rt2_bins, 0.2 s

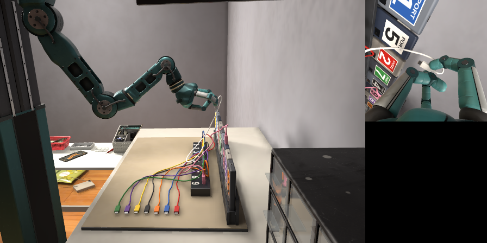R 633 179 197, 91 14 -39, 37 10 92, 25, tips 0 30 107, 14 8 136, -14 8 136. Base. Camera 759 -858 436, -23 93 -27, 97 24 -3

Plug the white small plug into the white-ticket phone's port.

0 133 129 116 128 128 128 239 128 128 128 128 128 128 128 128 128 128 128 128
